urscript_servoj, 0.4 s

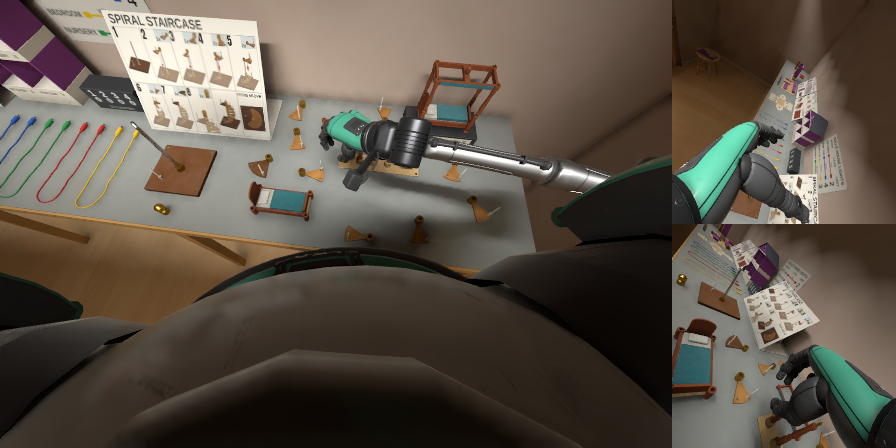R joints 36 55 -66 127 15 -44 44, 414 -58 175, 30 14 -94, 74 59 32, 26, tips 15 26 125, 23 68 126, 6 68 125, -10 40 66, -21 39 59. L joints 19 123 22 115 84 -89 153, 410 406 686, 89 0 -45, 13 -95 27, 96, tips 15 12 123, 21 -106 124, 4 -106 125, -13 -107 122, -28 -104 102. Torso joints 420. Base. Head -8 68. Camera 58 -8 604, 37 -5 -93, -14 -99 0
servoj([0.6287, 0.9680, -1.1564, 2.2237, 0.2531, -0.7759, 0.7686]) # right
rq_move(185) # right
set_thumb([0.015, 0.026, 0.125]) # right
set_index([0.023, 0.068, 0.126]) # right
set_middle([0.006, 0.068, 0.125]) # right
set_ring([-0.010, 0.040, 0.066]) # right
set_little([-0.021, 0.039, 0.059]) # right
servoj([0.3351, 2.1510, 0.3785, 2.0078, 1.4601, -1.5514, 2.6782]) # left
rq_move(0) # left
set_thumb([0.015, 0.012, 0.123]) # left
set_index([0.021, -0.106, 0.124]) # left
set_middle([0.004, -0.106, 0.125]) # left
set_ring([-0.013, -0.107, 0.122]) # left
set_little([-0.028, -0.104, 0.102]) # left
set_torso([0.420])
set_base([0.000, 0.000, 0.0000])
set_head([-0.1423, 1.1851])

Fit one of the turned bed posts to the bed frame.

servoj([0.7103, 1.0520, -1.0579, 2.1648, 0.5264, -0.9420, 0.8005]) # right
rq_move(184) # right
set_middle([0.006, 0.068, 0.126]) # right
set_ring([-0.010, 0.040, 0.067]) # right
servoj([0.3345, 2.1515, 0.3783, 2.0083, 1.4601, -1.5516, 2.6791]) # left
set_base([0.000, 0.000, 0.0003])
